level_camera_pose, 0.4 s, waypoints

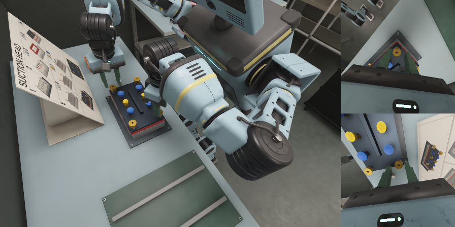R -189 476 504, 0 100 1, -87 0 -50, 36. L -7 477 388, 1 100 -1, -44 -1 -90, 36. Base. Camera 589, 5 79 61, 100 -6 0
R453619376500600501413500450036 L498619347501600499456499410036 B500500500

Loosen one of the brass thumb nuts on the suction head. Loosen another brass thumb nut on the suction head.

R452625377499600501403499477036 L498626348500600499438499422036
